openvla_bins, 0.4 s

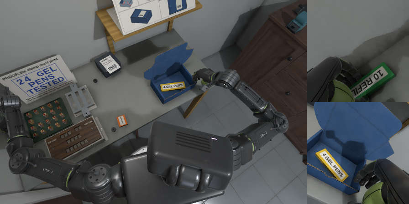R 238 -95 898, -5 40 91, -46 -82 34, 40, tips 15 19 125, 21 74 126, 4 74 126, -12 75 122, -28 77 110. L -740 116 902, -5 39 92, 86 -46 24, 31, tips 16 -25 124, 21 -71 125, 4 -70 125, -12 -69 122, -28 -69 110. Base. Camera 1668, 6 -40 -91

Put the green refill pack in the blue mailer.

127 128 128 128 128 128 106 128 128 128 128 128 128 128 128 128 128 128 128 128 128 128 132 119 107 128 128 128 42 128 128 128 128 128 128 128 128 128 128 128 128 128 128 128 128 128 128
